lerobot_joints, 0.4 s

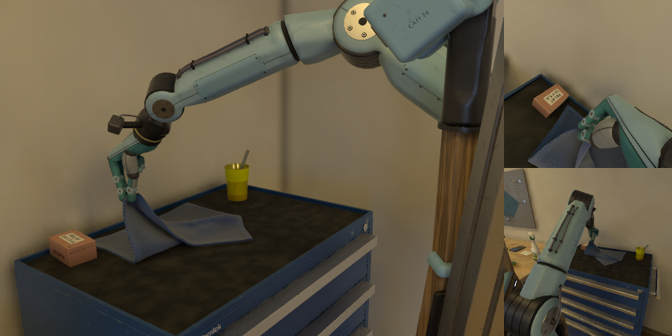R joints -46 50 24 67 -47 35 42, 640 633 122, 1 0 -100, 69 72 1, 0, tips 16 37 126, 24 49 125, 5 49 125, -10 43 56, -22 42 51. Torso joints 699. Camera -412 508 449, 96 -12 -26, -13 -99 -1
{"j1.pos": -46.3, "j2.pos": 50.1, "j3.pos": 24.5, "j4.pos": 67.1, "j5.pos": -47.0, "j6.pos": 34.9, "j7.pos": 42.1, "grip.pos": 0, "thumb_x.pos": 15.8, "thumb_y.pos": 36.9, "thumb_z.pos": 126.0, "index_x.pos": 24.5, "index_y.pos": 49.5, "index_z.pos": 125.5, "middle_x.pos": 5.4, "middle_y.pos": 48.8, "middle_z.pos": 124.5, "ring_x.pos": -10.5, "ring_y.pos": 42.6, "ring_z.pos": 55.8, "little_x.pos": -21.8, "little_y.pos": 41.5, "little_z.pos": 50.8, "t1.pos": 698.5}

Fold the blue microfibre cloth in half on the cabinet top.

{"j1.pos": -42.8, "j2.pos": 64.8, "j3.pos": 35.6, "j4.pos": 50.8, "j5.pos": -44.1, "j6.pos": 35.7, "j7.pos": 17.2, "grip.pos": 0, "thumb_x.pos": 19.8, "thumb_y.pos": 76.4, "thumb_z.pos": 106.2, "index_x.pos": 17.8, "index_y.pos": 31.8, "index_z.pos": 117.1, "middle_x.pos": 4.0, "middle_y.pos": 34.8, "middle_z.pos": 115.4, "ring_x.pos": -10.7, "ring_y.pos": 42.6, "ring_z.pos": 55.8, "little_x.pos": -21.3, "little_y.pos": 41.5, "little_z.pos": 50.9, "t1.pos": 698.5}
